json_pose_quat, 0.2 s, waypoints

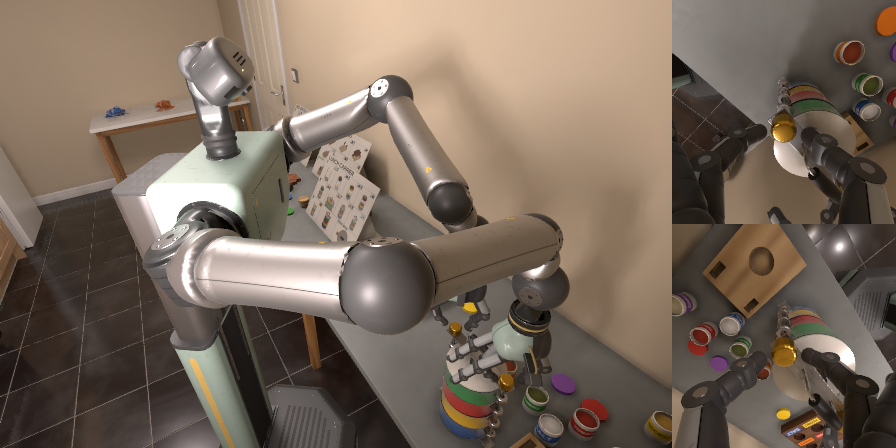R 614 -203 1032, -1 1 -100, -100 0 1, 32, tips 0 -26 145, 23 101 130, 0 24 147, -23 101 130. L 537 -78 1034, 0 -1 -100, 98 -21 0, 32, tips 0 26 145, 23 -101 131, 0 -24 146, -23 -102 129. Base. Camera 393 -649 1665, -15 82 -55, 99 13 -7
{"right": {"position": [0.614, -0.203, 1.032], "rotation": [0.002, 0.707, -0.708, -0.006], "gripper": 0.032, "thumb": [0.000, -0.026, 0.145], "index": [0.023, 0.101, 0.130], "middle": [0.000, 0.024, 0.147], "ring": [-0.023, 0.101, 0.130]}, "left": {"position": [0.537, -0.078, 1.034], "rotation": [0.003, 0.777, 0.630, -0.002], "gripper": 0.032, "thumb": [0.000, 0.026, 0.145], "index": [0.023, -0.101, 0.131], "middle": [0.000, -0.024, 0.146], "ring": [-0.023, -0.102, 0.129]}, "base": [0.000, 0.000, 0.000]}

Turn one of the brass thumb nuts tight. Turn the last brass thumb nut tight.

{"right": {"position": [0.614, -0.203, 1.055], "rotation": [0.002, 0.707, -0.708, -0.005], "gripper": 0.033, "index": [0.023, 0.102, 0.129], "ring": [-0.023, 0.102, 0.130]}, "left": {"position": [0.534, -0.077, 1.067], "rotation": [0.003, 0.776, 0.631, -0.004], "index": [0.023, -0.103, 0.129], "ring": [-0.023, -0.102, 0.130]}}
